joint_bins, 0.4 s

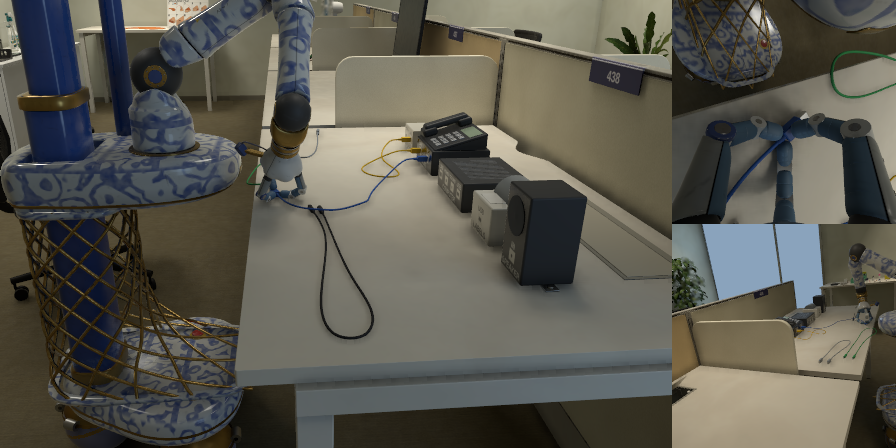R joints -7 52 -51 125 57 71 -137, 311 -90 755, -17 51 -85, 68 68 27, 14, tips 0 -10 133, 15 9 132, -14 9 132. Torso joints 456. Base. Camera 334 -1367 1195, 8 92 -37, 100 -9 0

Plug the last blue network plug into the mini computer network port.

128 128 128 128 128 128 128 0 128 128 127 124 126 125 132 126 126 128 128 128 128
